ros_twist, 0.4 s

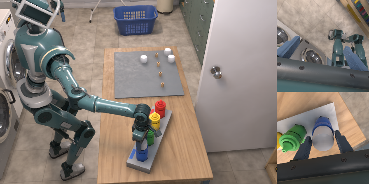R 204 -776 950, 0 0 -100, -85 -53 0, 58. L 286 366 1077, 1 0 -100, 0 -100 0, 110. Base. Camera -250 -1434 2017, 40 61 -68, 83 -55 0

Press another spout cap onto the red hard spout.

right_twist: {linear: {x: 0.000, y: 0.000, z: 0.020}, angular: {x: 0.00, y: 0.00, z: 0.00}}
right_gripper: {position: 0.061}
left_twist: {linear: {x: 0.000, y: 0.000, z: 0.000}, angular: {x: 0.00, y: 0.00, z: 0.00}}
left_gripper: {position: 0.110}
cmd_vel: {linear: {x: 0.000, y: 0.000}, angular: {z: 0.000}}
